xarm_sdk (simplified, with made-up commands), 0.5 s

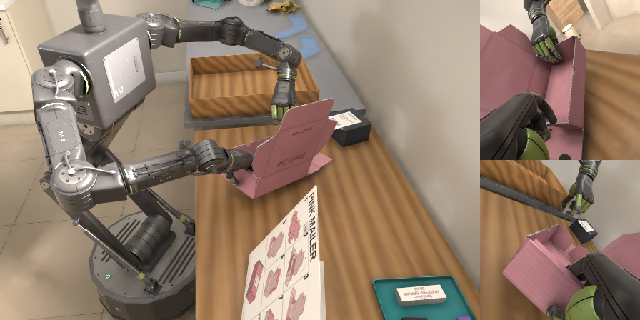R 495 -79 887, 5 16 -99, 23 96 17, 15, tips 15 31 125, 21 62 126, 4 61 126, -13 57 122, -28 58 109. L 506 216 899, 2 -14 -99, -18 97 -14, 29, tips 16 -17 107, 16 -77 108, 7 -44 74, -10 -40 66, -22 -39 60. Base. Camera 855 -857 1639, -33 71 -62, 92 39 -3
right.set_servo_cartesian([495.3, -79.0, 886.8, 170.1, 0.6, 166.2])
right.set_gripper_position(137)
right.move_thumb(15.3, 30.7, 124.8)
right.move_index(21.3, 61.9, 125.8)
right.move_middle(4.0, 60.5, 125.6)
right.move_ring(-13.0, 56.7, 122.2)
right.move_little(-27.8, 58.0, 109.4)
left.set_servo_cartesian([505.7, 216.4, 898.7, -171.7, -0.5, -169.6])
left.set_gripper_position(255)
left.move_thumb(16.0, -16.6, 106.7)
left.move_index(16.0, -77.0, 107.7)
left.move_middle(6.5, -43.9, 74.4)
left.move_ring(-9.9, -40.3, 65.9)
left.move_little(-21.6, -39.3, 59.9)
base.move(0.0, 0.0, 0.0)

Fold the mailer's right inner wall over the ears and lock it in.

right.set_servo_cartesian([504.9, -136.0, 864.4, 174.3, 0.3, 179.6])
right.set_gripper_position(112)
right.move_thumb(14.8, 33.4, 124.0)
right.move_index(21.3, 60.2, 125.5)
right.move_ring(-12.6, 55.8, 121.6)
right.move_little(-27.8, 57.5, 108.9)
left.set_servo_cartesian([505.9, 215.7, 898.7, -171.7, -0.6, -169.5])
left.move_thumb(15.9, -16.1, 106.3)
left.move_index(15.8, -76.9, 107.6)
left.move_middle(6.5, -44.0, 74.5)
left.move_little(-21.4, -39.3, 60.1)
